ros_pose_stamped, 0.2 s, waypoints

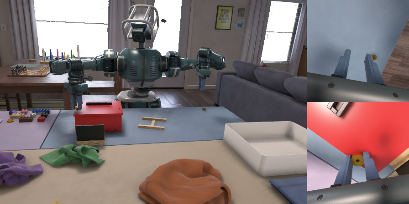R 457 -376 122, 0 1 -100, 59 81 0, 23. L 310 332 180, 1 0 -100, -100 -1 -1, 30. Base. Camera 1605 -228 507, -93 19 -30, 19 98 4
right_pose: {position: {x: 0.4569, y: -0.3763, z: 0.1218}, orientation: {x: -0.311, y: -0.950, z: -0.002, w: 0.002}}
right_gripper: {position: 0.0233}
left_pose: {position: {x: 0.3104, y: 0.3316, z: 0.1797}, orientation: {x: -0.712, y: 0.702, z: -0.004, w: 0.003}}
left_gripper: {position: 0.0297}
base: {forward: 0.0000, left: 0.0000, turn_left: 0.000}

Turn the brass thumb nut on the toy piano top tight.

right_pose: {position: {x: 0.4579, y: -0.3766, z: 0.1218}, orientation: {x: -0.553, y: -0.833, z: 0.002, w: 0.002}}
right_gripper: {position: 0.0000}
left_pose: {position: {x: 0.3102, y: 0.3316, z: 0.1800}, orientation: {x: -0.712, y: 0.702, z: -0.004, w: 0.003}}
